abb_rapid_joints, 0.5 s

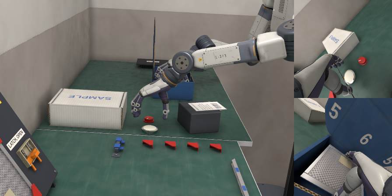R joints 11 14 -36 105 -12 -67 40, 534 -83 42, 19 1 -98, 98 2 19, 96, tips 16 -23 117, 21 119 117, 4 117 120, -12 118 115, -28 107 100. L joints 52 58 -71 80 67 -36 9, 616 371 62, 0 0 -100, -97 26 0, 79, tips 15 0 124, 21 -94 125, 4 -93 126, -12 -94 122, -27 -95 107. Torso joints 772. Camera 615 1524 520, 2 -94 -33, -100 -3 5
T_ROB_R: MoveAbsJ [10.6,13.6,-35.6,105.0,-11.8,-66.8,39.9], vmax, fine, tool0;
T_ROB_R: g_MoveTo 96.0;
T_ROB_R: Set_thumb [16.2,-23.0,117.0];
T_ROB_R: Set_index [21.0,118.6,117.0];
T_ROB_R: Set_middle [4.1,117.5,119.5];
T_ROB_R: Set_ring [-12.4,117.8,114.9];
T_ROB_R: Set_little [-27.7,107.3,100.1];
T_ROB_L: MoveAbsJ [51.9,57.9,-71.1,79.6,67.2,-36.3,9.3], vmax, fine, tool0;
T_ROB_L: g_MoveTo 78.5;
T_ROB_L: Set_thumb [14.8,0.1,124.1];
T_ROB_L: Set_index [20.9,-93.6,125.4];
T_ROB_L: Set_middle [3.6,-93.3,125.6];
T_ROB_L: Set_ring [-12.4,-93.9,121.6];
T_ROB_L: Set_little [-27.5,-95.2,106.9];
Set_torso [772.1];

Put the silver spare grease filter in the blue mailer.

T_ROB_R: MoveAbsJ [13.9,11.8,-34.7,98.0,-4.2,-70.6,36.5], vmax, fine, tool0;
T_ROB_R: Set_thumb [11.2,-19.1,118.1];
T_ROB_R: Set_index [21.2,105.1,122.7];
T_ROB_R: Set_middle [5.0,109.1,121.7];
T_ROB_R: Set_ring [-11.5,115.3,115.9];
T_ROB_R: Set_little [-27.8,107.2,100.1];
T_ROB_L: MoveAbsJ [51.9,57.9,-71.1,79.5,67.3,-36.2,9.2], vmax, fine, tool0;
T_ROB_L: Set_thumb [14.8,0.6,124.1];
T_ROB_L: Set_index [20.9,-93.0,125.5];
T_ROB_L: Set_middle [3.6,-93.5,125.6];
T_ROB_L: Set_ring [-12.3,-94.0,121.6];
T_ROB_L: Set_little [-27.6,-95.3,106.9];
